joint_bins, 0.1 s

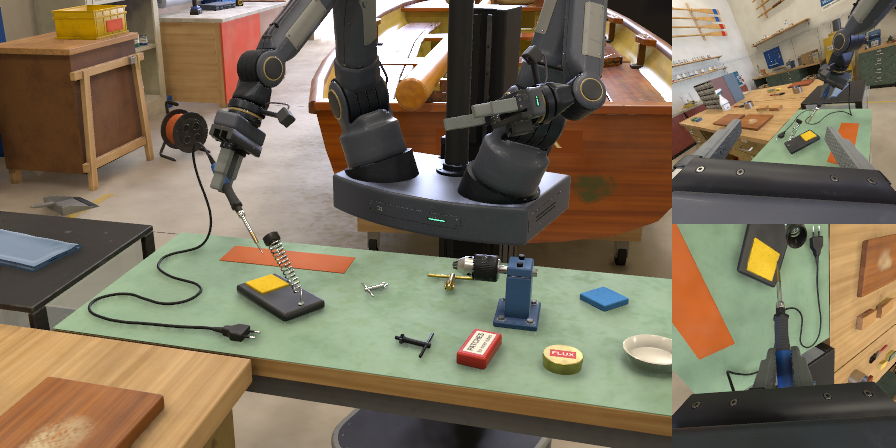R joints 125 -38 120 107 24 21 66, 545 -181 167, 53 -3 -84, 84 14 52, 18. L joints 35 -14 -8 149 86 68 8, 336 190 288, 79 -61 -7, -59 -71 -38, 110. Torso joints 535. Camera 1545 761 596, -77 -53 -35, -56 83 -2

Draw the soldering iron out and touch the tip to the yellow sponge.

131 121 129 130 154 123 105 0 128 128 128 128 128 128 128 255 128
